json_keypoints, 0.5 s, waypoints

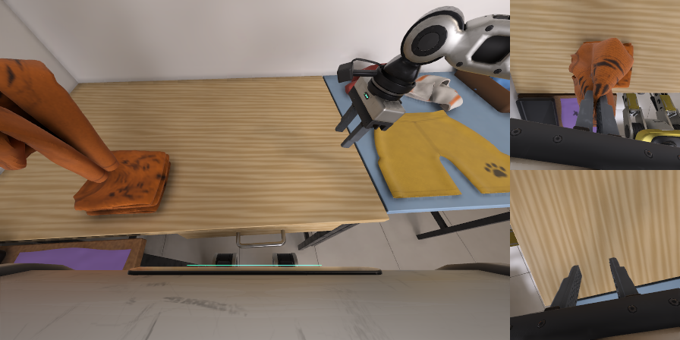R 407 -223 918, 0 17 -98, 100 1 0, 43. L 334 384 1110, 0 0 -100, -18 -98 0, 7. Base. Head 0 58. Camera 109 0 1232, 53 0 -85, 0 -100 0
{"right": {"points": [407.2, -243.5, 1036.5, 375.6, -223.0, 918.3, 438.8, -222.3, 918.4]}, "left": {"points": [333.5, 383.8, 1230.3, 331.4, 370.4, 1110.3, 336.1, 396.7, 1110.3]}, "base": [0.0, 0.0, 0.000], "head": [0.000, 1.013]}

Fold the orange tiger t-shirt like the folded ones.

{"right": {"points": [407.9, -244.8, 1036.0, 376.0, -222.7, 918.1, 439.2, -222.0, 918.1]}, "left": {"points": [323.2, 433.3, 1228.5, 322.7, 419.8, 1108.5, 324.2, 447.4, 1108.5]}, "base": [0.1, 0.0, 0.000], "head": [0.000, 1.014]}
